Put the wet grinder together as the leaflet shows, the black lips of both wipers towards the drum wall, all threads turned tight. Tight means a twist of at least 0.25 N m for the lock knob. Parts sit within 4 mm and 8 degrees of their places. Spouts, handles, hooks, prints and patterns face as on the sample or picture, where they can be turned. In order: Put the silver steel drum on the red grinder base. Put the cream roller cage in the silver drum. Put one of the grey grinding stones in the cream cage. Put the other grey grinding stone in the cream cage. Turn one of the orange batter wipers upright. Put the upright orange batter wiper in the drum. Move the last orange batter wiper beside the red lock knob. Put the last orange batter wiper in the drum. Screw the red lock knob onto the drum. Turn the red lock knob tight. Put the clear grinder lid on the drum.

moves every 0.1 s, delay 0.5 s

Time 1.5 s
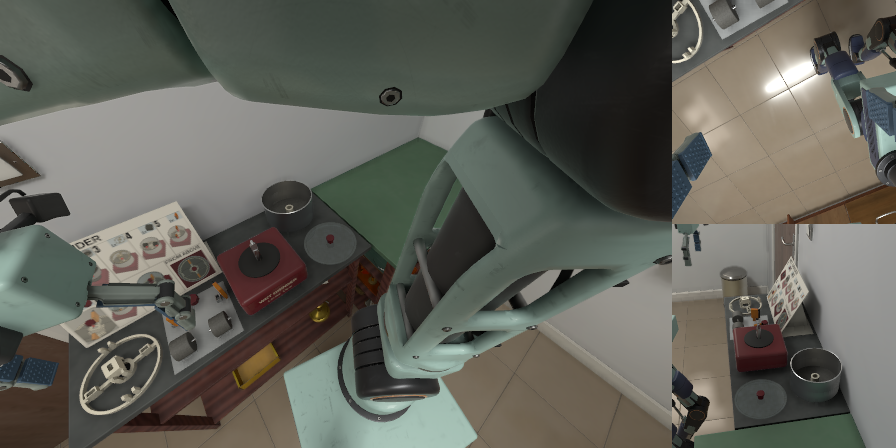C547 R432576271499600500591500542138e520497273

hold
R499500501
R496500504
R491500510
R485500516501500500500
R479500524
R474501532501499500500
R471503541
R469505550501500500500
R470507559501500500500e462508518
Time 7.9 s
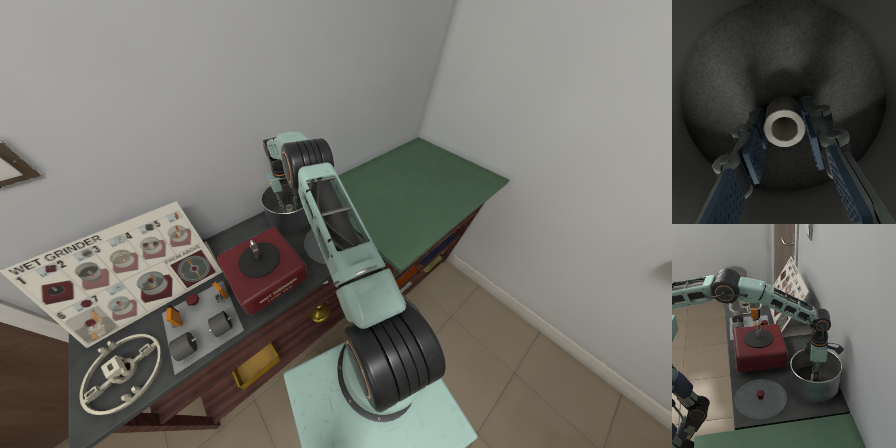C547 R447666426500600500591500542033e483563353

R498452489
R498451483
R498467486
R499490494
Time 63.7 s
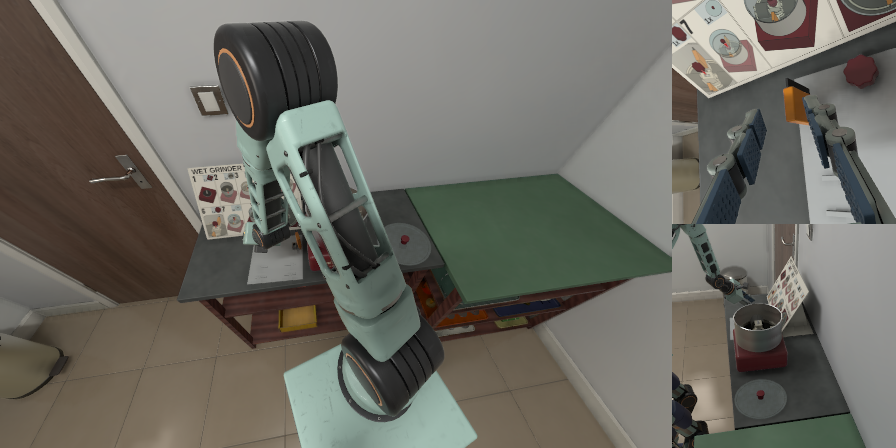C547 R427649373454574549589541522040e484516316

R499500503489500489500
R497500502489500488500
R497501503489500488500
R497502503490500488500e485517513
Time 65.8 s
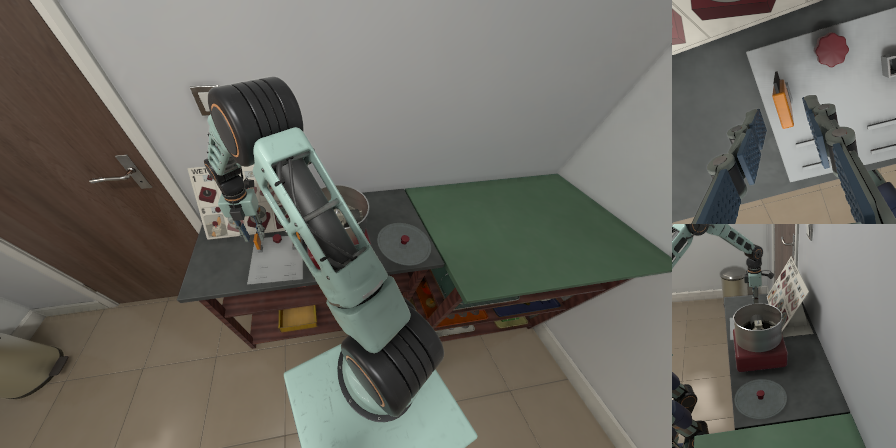C547 R424654378500600500599500511040e473531327

R500500500500500500460
R500500500
hold
hold
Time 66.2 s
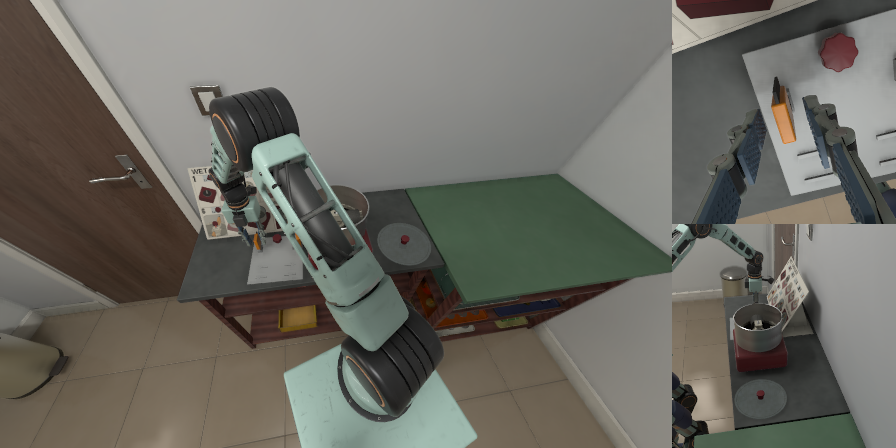C547 R424660378500600500599500511040e471534328

hold
hold
hold
hold
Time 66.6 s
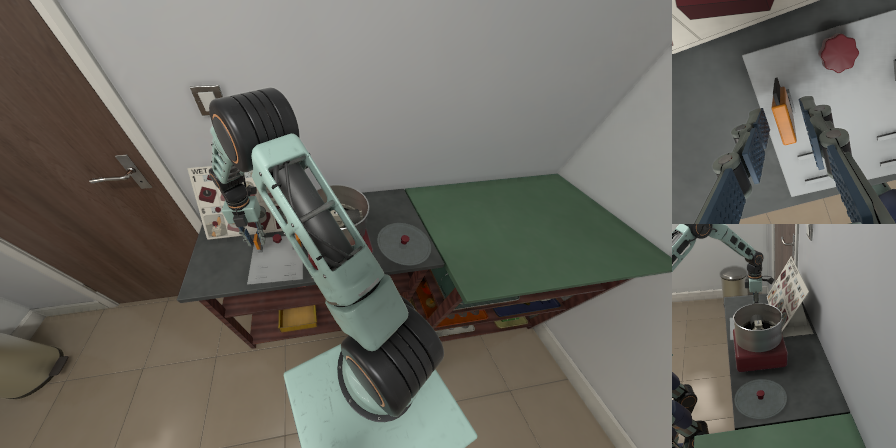C547 R424660378500600500599500511027e471534328

hold
hold
R500493500
R500485500
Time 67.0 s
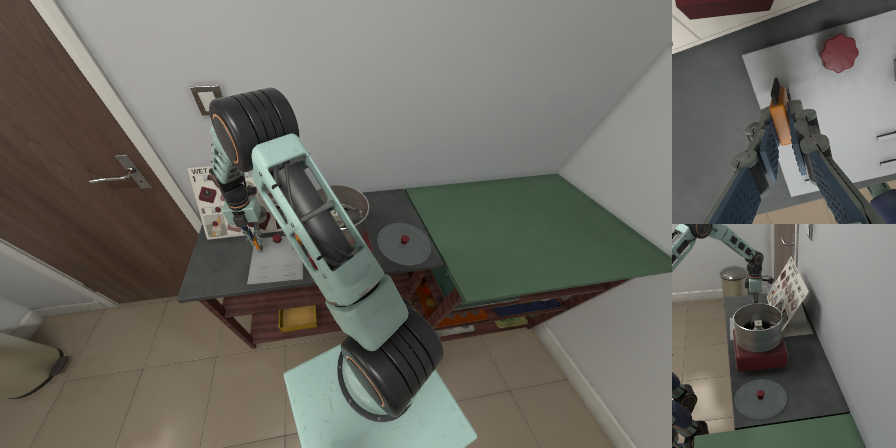C547 R424660378500600500599500511011e471534328

R501472499
R501460500
R503452501
R506449502
R510449502499499500500
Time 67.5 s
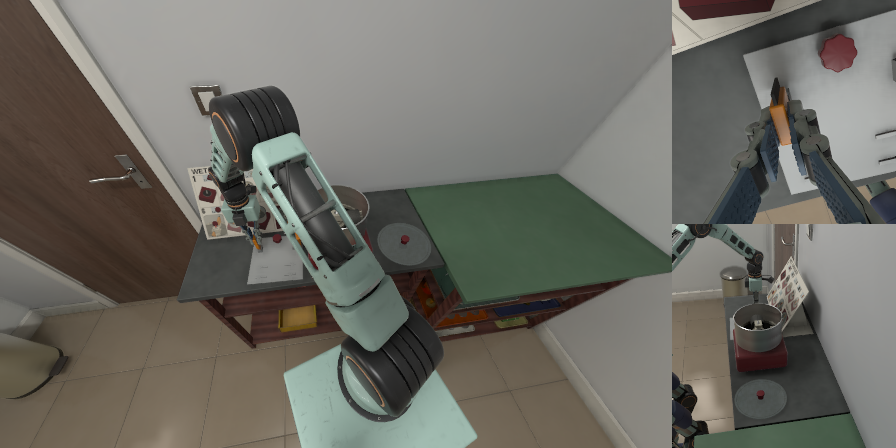C547 R424658378500600500599500511011e471533328

R514450503
R519451505
R524454507
R529458508500499500500
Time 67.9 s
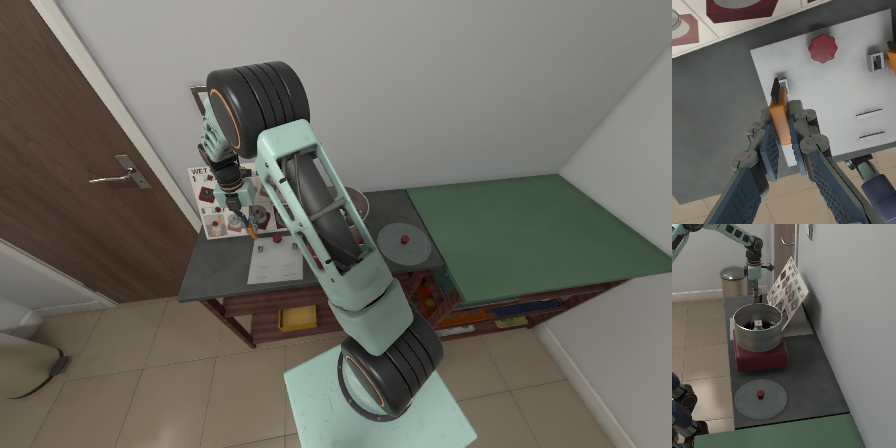C547 R425640378500600500599500511011e476525323

R534462509
R540468510499499500500
R544474511499499499500
R547480512499499499500
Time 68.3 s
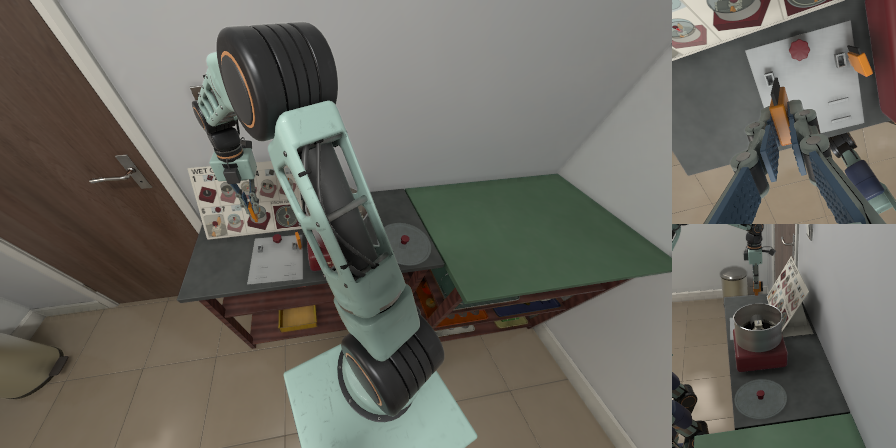C547 R432617380500600500599500512011e484517317

R548485513500499500500
R550490514500499500500
R550494513
R550499513500499499500
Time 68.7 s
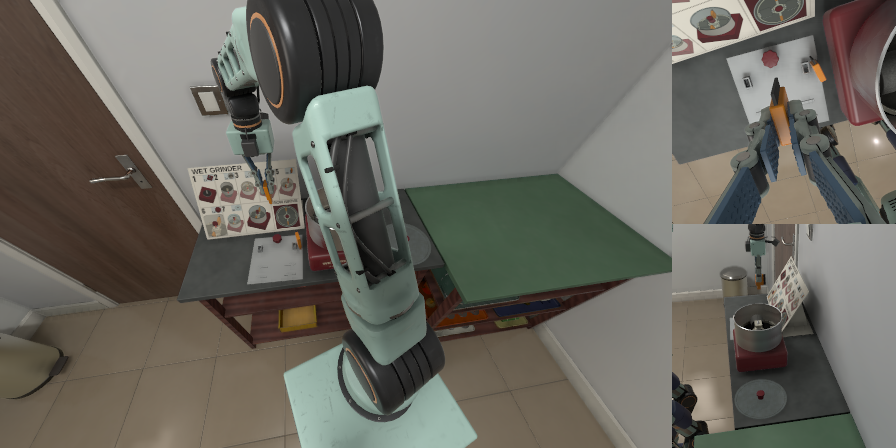C547 R448602385499600500599501513011e494510313

R550505513
R545517512
R537529510
R524538507
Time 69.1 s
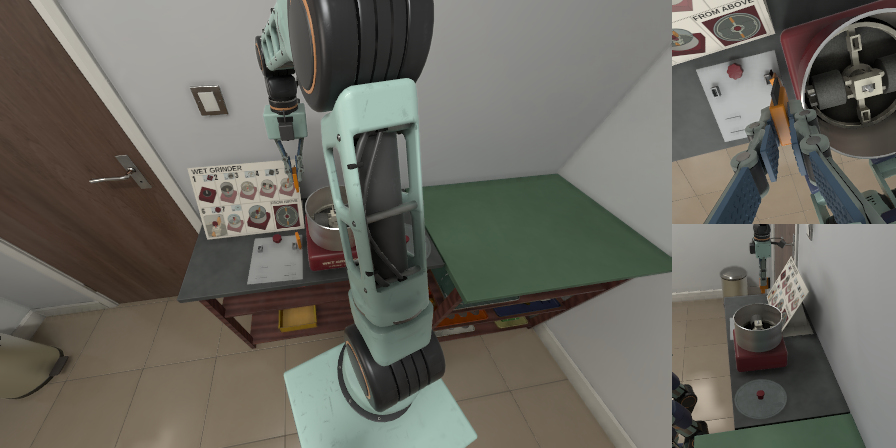C547 R469596391499600500599501515011e502507311

R510540503
R502531501
R500519500
R500508500
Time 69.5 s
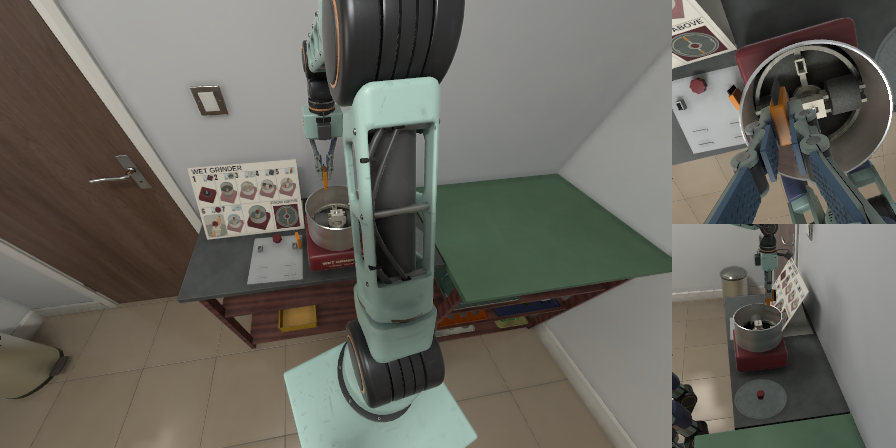C547 R490600396500600499599500516011e508507312

hold
R500500499500499500500
hold
hold
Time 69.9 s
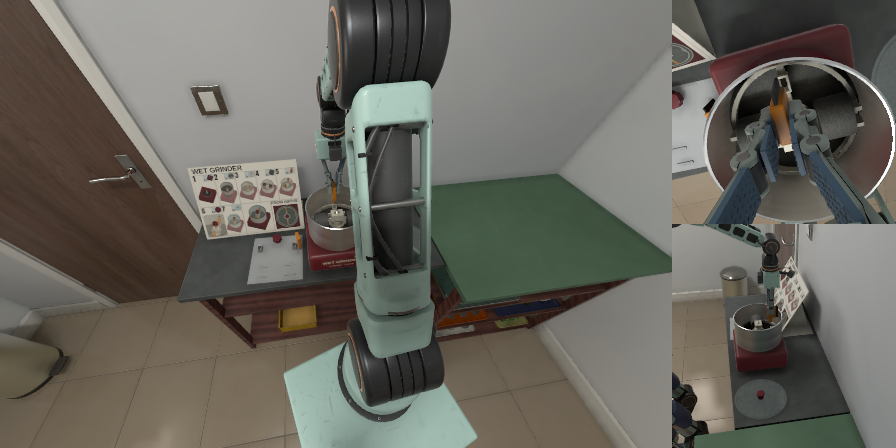C547 R495615398500600499599500516011e508510317

R500503504500501501500
R501507507
R501510506501501501500
R500510504501501501500
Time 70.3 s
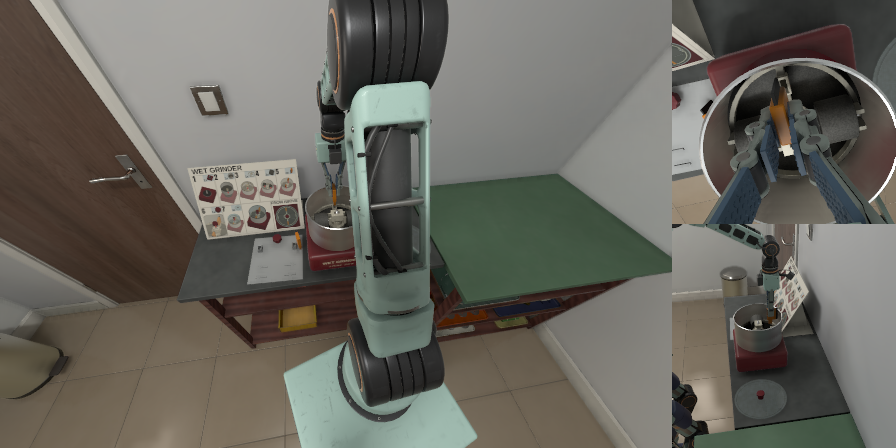C547 R495617397500600500599500517011e508510318

R500508502
R500507501
R500507501497500500500
R499508502494500500500
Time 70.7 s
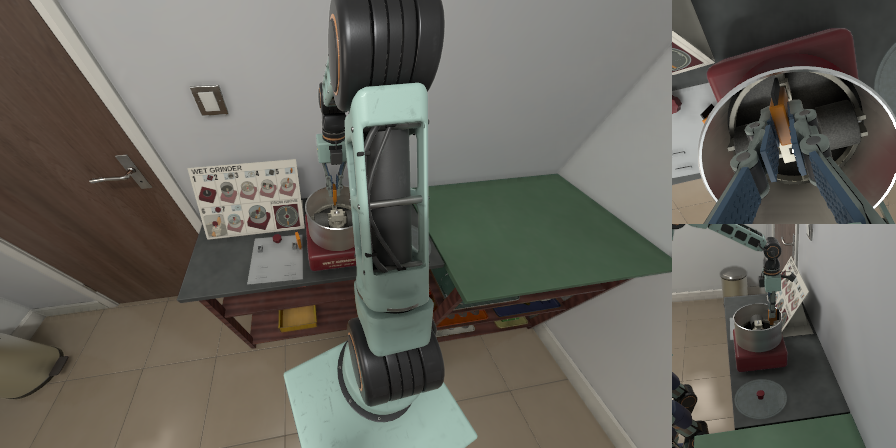C547 R495619399499600500599501516011e508511320

R500510502495500499500
R500511501497500499500
R500513500
R500516500
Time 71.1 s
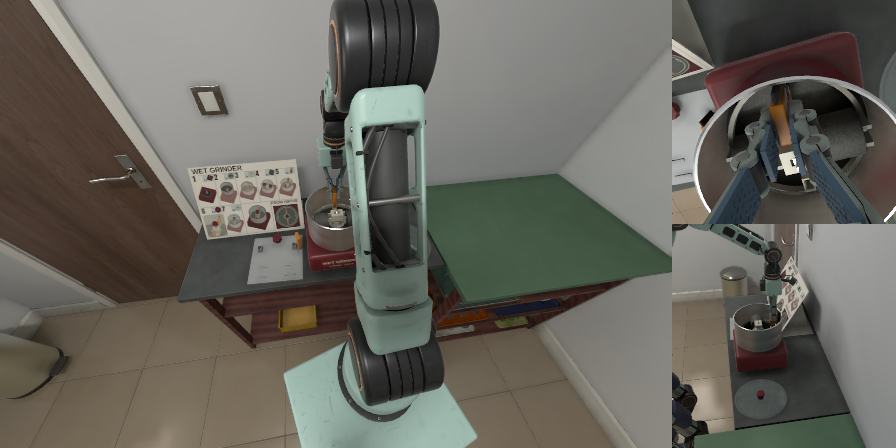C547 R495622400498600500599502515011e508512322

R501517499
R501515499
R500514500
hold
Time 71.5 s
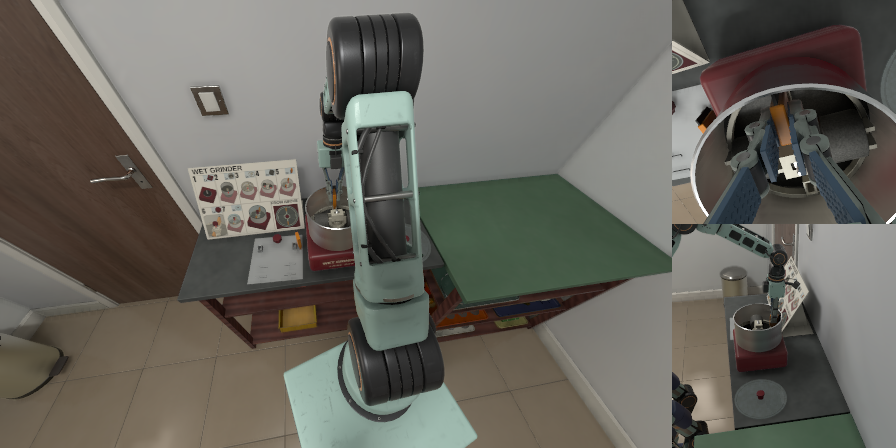C547 R495625401499600493599502515011e507516327

hold
R500509500501500500500
R500505499503500500500
R500501499504500501500
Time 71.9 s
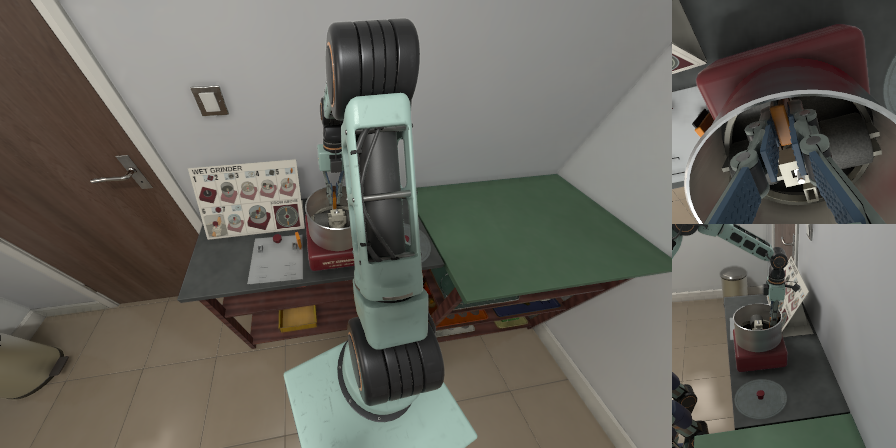C547 R495628401499600493599502515010e507517329

R500497500504500501500
R500497501
R500498501501500500500
hold
hold
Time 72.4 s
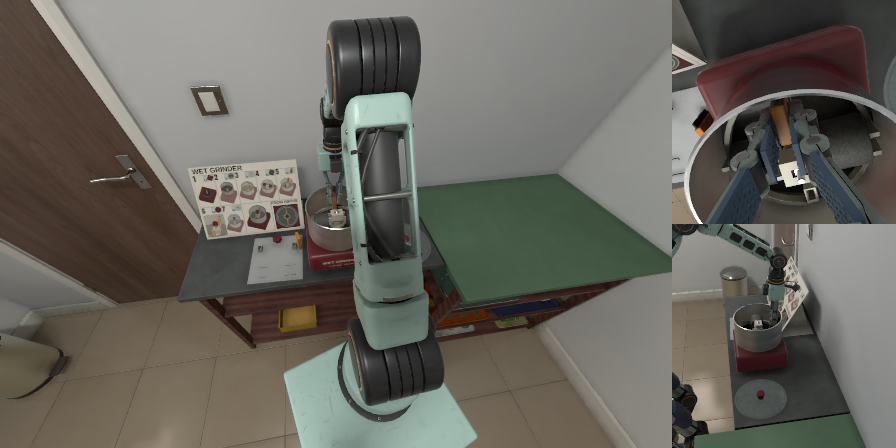C547 R495628400499600494599502515011e507516327

R500499500500500500516
hold
R500500500
hold
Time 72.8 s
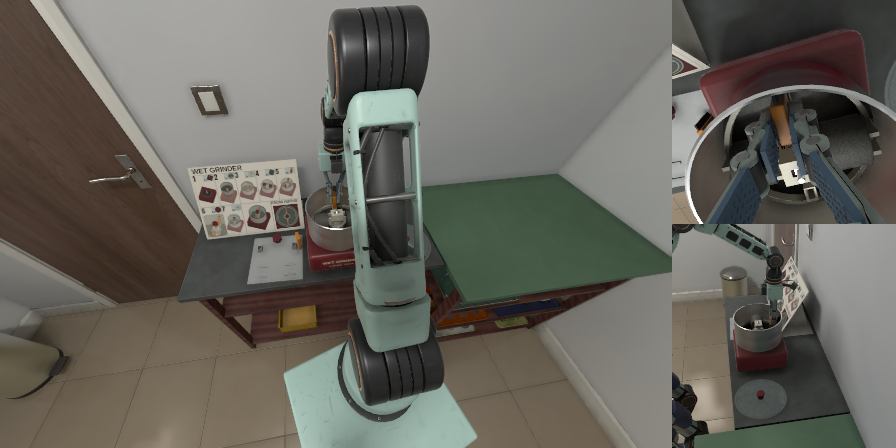C547 R495627400498600498599502515011e508514325

hold
hold
hold
hold
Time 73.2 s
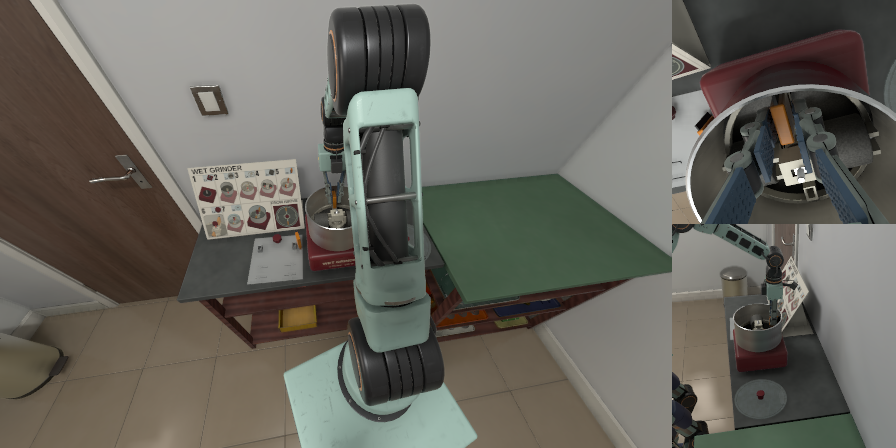C547 R495627400498600498599502515024e508514325

R500494500
R500486500
R500474500500503499500
R498466499501509498500
R486467493502521496500
R472475486503534495500
R462487482504542494500
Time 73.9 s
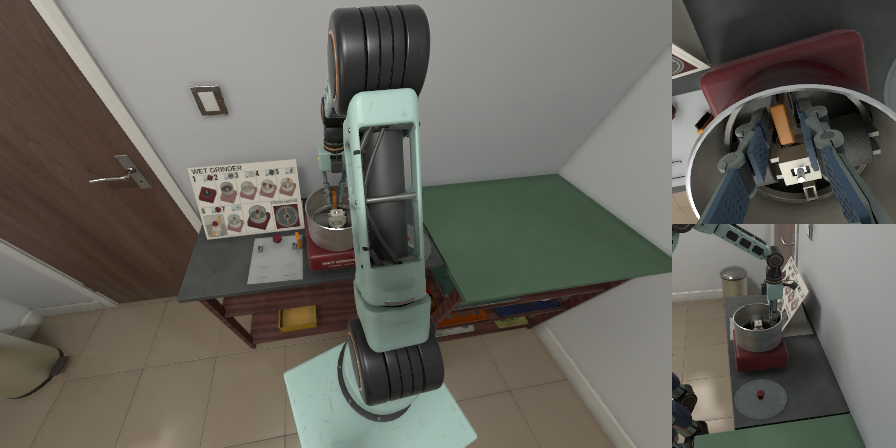C547 R495626400498600498599502515027e508514324

R460496480506545493539
R459500480507545494500
R457501479508545495500
R461510481508541495500
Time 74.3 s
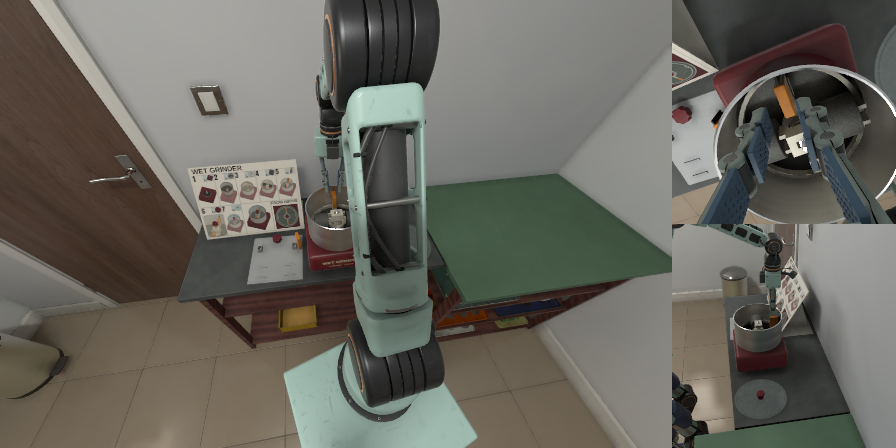C547 R493613399501600500600499498027e506510318

R467521484508535496500
R479534490505521498500
R490545495502508500500
R497550499
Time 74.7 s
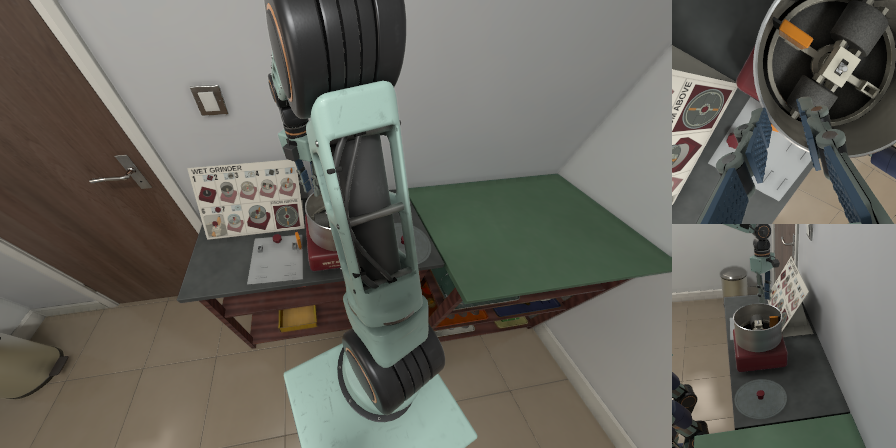C547 R475609390511599504578494437033e496508310

R499550500
R500548500
R500541500
R501529500
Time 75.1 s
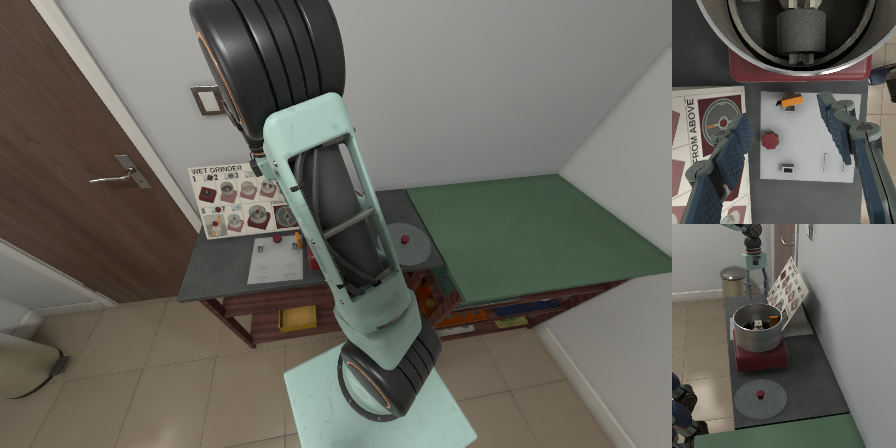C547 R461618383520598507538499407066e485511308

R500518500501500500500
R500508500
hold
hold
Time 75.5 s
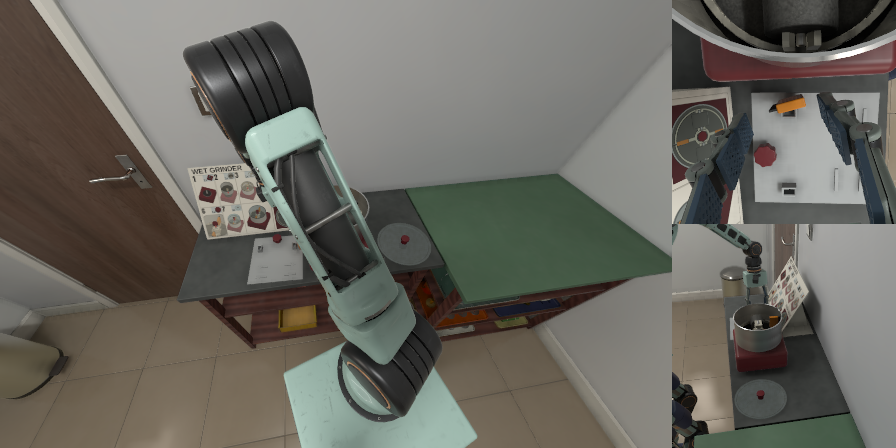C547 R460640382520598507536499407066e478518314

hold
hold
R498505499500499500500
R497511498
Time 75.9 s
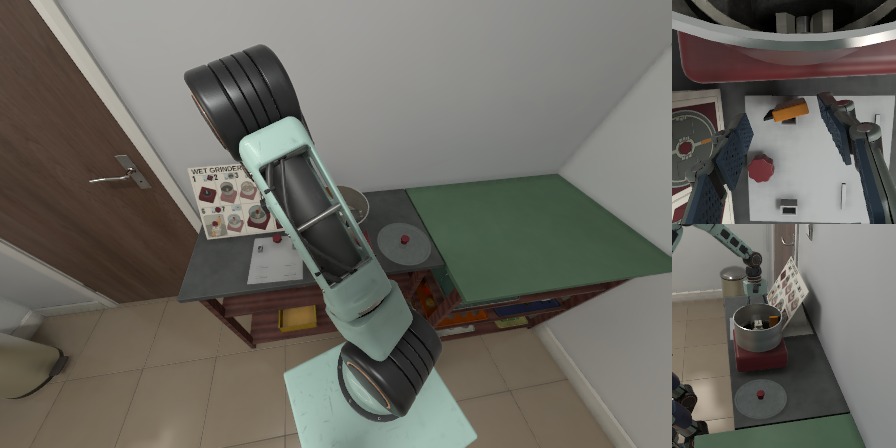C547 R460650382520598507536500407066e475522317

R498517498
R499520500
R500518500
R500513500
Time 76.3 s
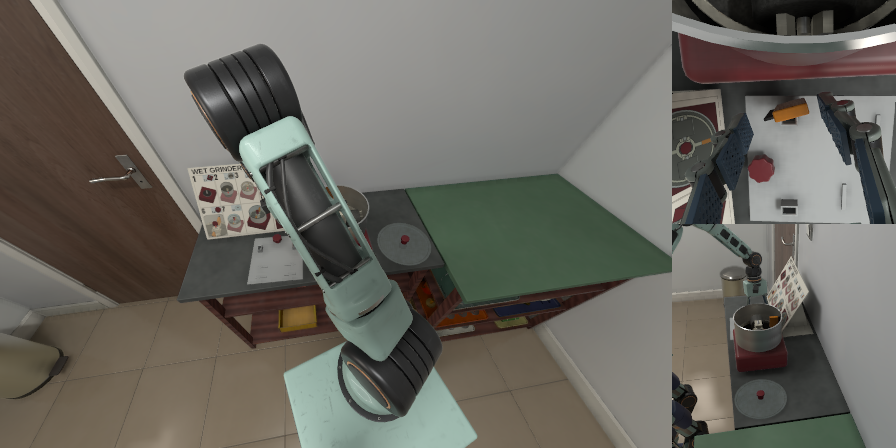C547 R460650382520598507536500407066e475522317

R500507500
hold
hold
R500500500500500500460
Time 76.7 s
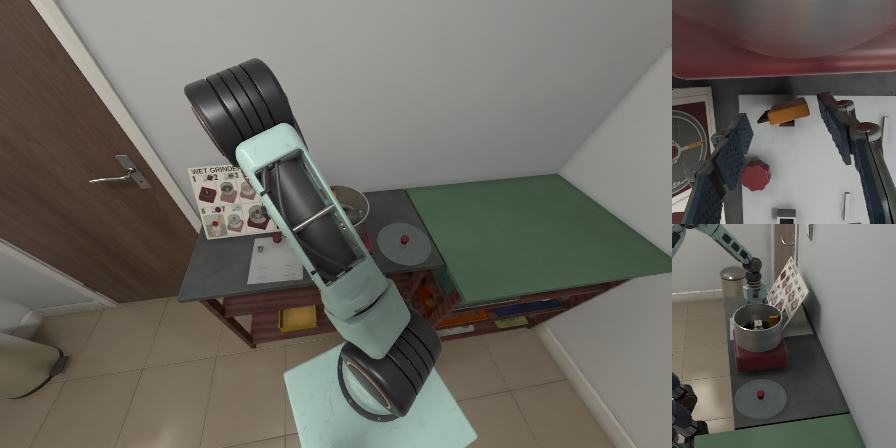C547 R460657382520598507537499407066e472525319

R500500500500500500460
R500500500500500500460
hold
hold
hold
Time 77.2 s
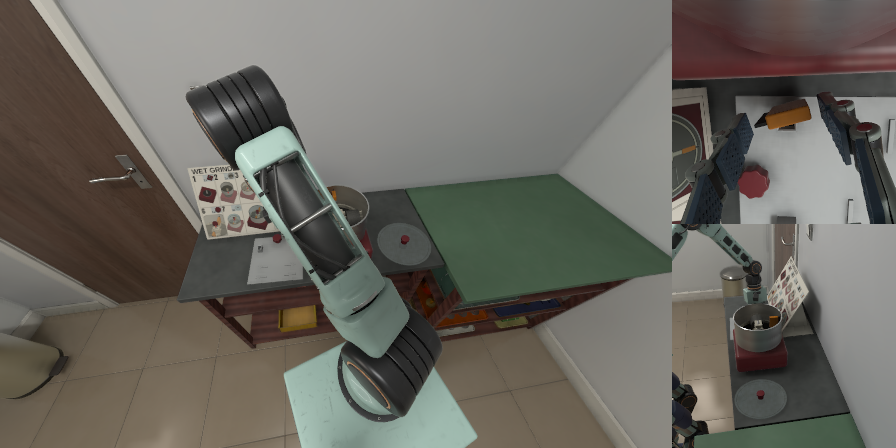C547 R460660382520598507537500407066e471527321

R500500500500500500460
R500500500500500500460
R500500500500500500490
R500500500500500500490
R500500500500500500490
hold
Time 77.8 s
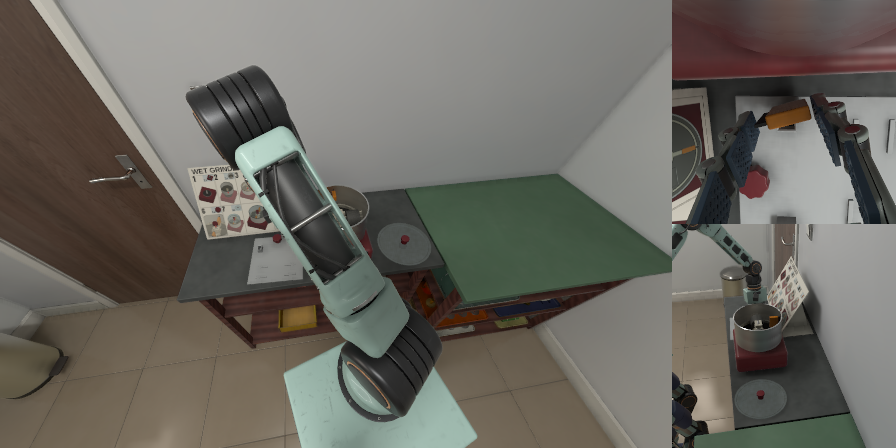C547 R460660382520598507537500407047e471527321

hold
hold
hold
R500496500500501500500
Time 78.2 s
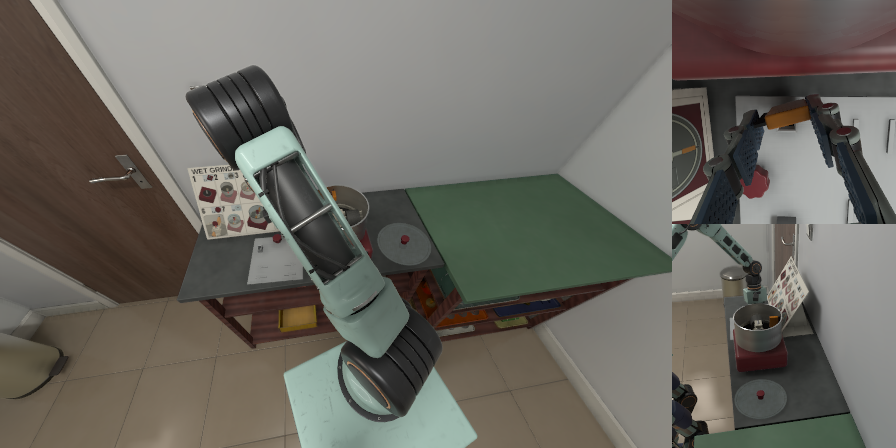C547 R460660382520598507537500407044e471527321

R499490500500503500500
R498481500500508500500
R496476501500513500500
R490482503500515500500
R486494504500514500500
R490504504500509500500
R497508502500504500500
